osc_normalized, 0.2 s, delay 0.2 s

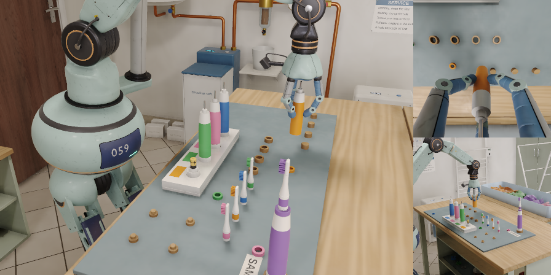R 490 231 130, 0 1 -100, 17 99 1, 23, tips 0 -20 146, 16 10 146, -17 10 146. Base. Camera 895 -604 486, -58 69 -43, 76 64 0

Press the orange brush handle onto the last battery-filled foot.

[0.025, -0.287, 0.042, 0.000, 0.000, 0.000, 0.88, 0.000, 0.007, 0.000, -0.013, -0.007, -0.007, 0.006, 0.000, -0.006, 0.000, 0.000, 0.000]
